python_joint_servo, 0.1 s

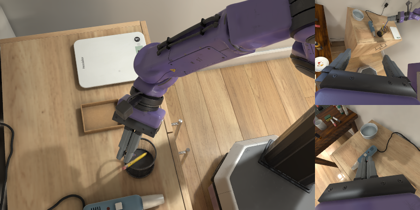R joints 152 8 -52 127 113 -62 60, 425 -484 195, 70 11 -70, 15 -99 0, 6. L joints 149 33 33 109 21 -46 135, 480 35 321, 6 -77 -64, -90 -31 30, 94. Torso joints 752. Camera 612 -340 952, -39 -18 -90, -54 84 7
right.servo_j([2.645, 0.141, -0.901, 2.215, 1.972, -1.074, 1.049])
right.gripper.move(0.006)
left.servo_j([2.604, 0.575, 0.577, 1.911, 0.369, -0.809, 2.352])
left.gripper.move(0.094)
torso.move(0.752)

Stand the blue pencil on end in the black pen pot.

right.servo_j([2.581, 0.222, -0.874, 2.215, 2.054, -1.067, 0.926])
right.gripper.move(0.000)
left.servo_j([2.603, 0.576, 0.577, 1.912, 0.368, -0.809, 2.351])
